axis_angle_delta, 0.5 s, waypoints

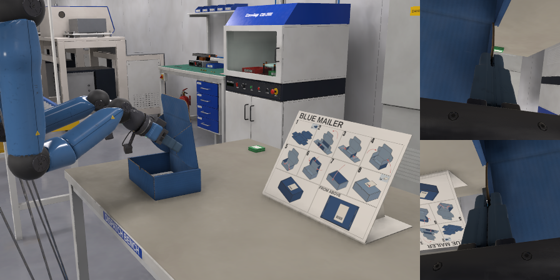R 521 -91 967, 80 0 -60, 0 100 -1, 5. L 520 140 967, 80 1 -60, -1 100 0, 2. Base. Camera -66 -1380 1342, 47 85 -24, 87 -49 -1

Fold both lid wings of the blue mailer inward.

right position: -2.4 0.4 -3.1; rotation: 0.05 -0.99 -0.16 19.7; gripper: 0.0
left position: -2.4 -0.3 -3.1; rotation: -0.05 -0.99 0.14 19.2; gripper: 0.0
base: 0.0 0.0 0.0
